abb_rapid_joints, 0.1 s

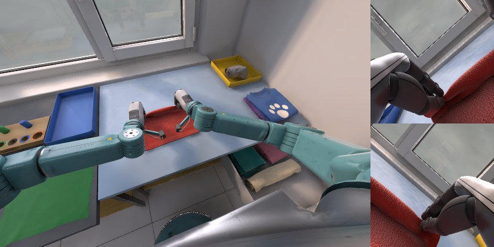R joints 48 37 -59 110 -16 -57 73, 623 -141 753, 55 8 -83, 83 5 55, 0, tips 15 38 126, 21 52 126, 4 51 126. L joints 82 21 -101 102 -9 -78 103, 615 23 752, 54 -7 -84, -84 4 -54, 0, tips 15 -37 125, 22 -50 126, 5 -49 125. Torso joints 164. Base. Head -20 54. Camera 202 -25 1205, 55 -20 -81, -34 -94 0
T_ROB_R: MoveAbsJ [48.5,37.4,-59.1,110.1,-16.1,-57.1,73.2], vmax, fine, tool0;
T_ROB_R: g_MoveTo 0.0;
T_ROB_R: Set_thumb [14.7,37.6,125.6];
T_ROB_R: Set_index [21.2,51.8,126.0];
T_ROB_R: Set_middle [3.7,50.8,125.6];
T_ROB_L: MoveAbsJ [81.6,20.7,-101.3,101.5,-8.7,-77.6,102.7], vmax, fine, tool0;
T_ROB_L: g_MoveTo 0.0;
T_ROB_L: Set_thumb [15.2,-36.8,124.7];
T_ROB_L: Set_index [22.4,-50.0,125.6];
T_ROB_L: Set_middle [4.6,-49.5,125.2];
Set_torso [164.1];
Set_base [0.0,0.0,0.0];
Set_head [-20.1,54.5];

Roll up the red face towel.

T_ROB_R: MoveAbsJ [41.5,37.9,-58.3,111.8,-32.0,-54.3,80.6], vmax, fine, tool0;
T_ROB_R: g_MoveTo 0.3;
T_ROB_R: Set_thumb [17.0,58.0,118.2];
T_ROB_R: Set_index [19.7,37.9,120.7];
T_ROB_R: Set_middle [4.2,46.5,123.1];
T_ROB_L: MoveAbsJ [78.4,20.4,-105.0,103.0,-20.9,-82.8,107.0], vmax, fine, tool0;
T_ROB_L: Set_thumb [16.5,-54.5,118.3];
T_ROB_L: Set_index [20.0,-38.0,120.9];
T_ROB_L: Set_middle [4.8,-44.7,122.7];
